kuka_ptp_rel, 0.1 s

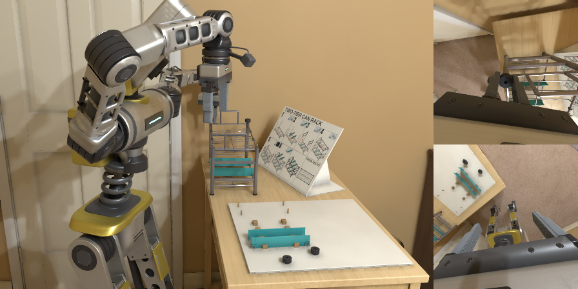R joints 147 30 -105 100 -40 98 -114, 326 -101 476, 0 0 -100, 0 -100 0, 110. L joints 79 115 -90 45 -80 86 22, 18 779 208, -1 0 -100, 100 5 -1, 25. Torso joints 457. Base. Camera 656 -1127 742, -29 91 -31, 95 31 1

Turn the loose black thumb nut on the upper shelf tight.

R: PTP_REL {A1 0.00, A2 0.08, A3 -0.01, A4 0.03, A5 -0.01, A6 0.01, A7 -0.03}
L: PTP_REL {A1 0.07, A2 0.65, A3 0.06, A4 1.21, A5 -0.18, A6 -0.50, A7 -11.98}
L: GRIP(0.5)
